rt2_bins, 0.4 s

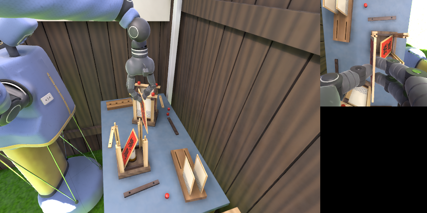R 677 -187 1243, 1 -1 -100, -96 -28 -1, 0, tips 0 -12 176, 15 9 178, -15 10 178. Base. Camera 735 -776 1626, 4 80 -60, 100 -1 5

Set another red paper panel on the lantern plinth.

0 128 128 122 128 127 128 255 128 128 128 128 128 128 128 128 128 128 128 128
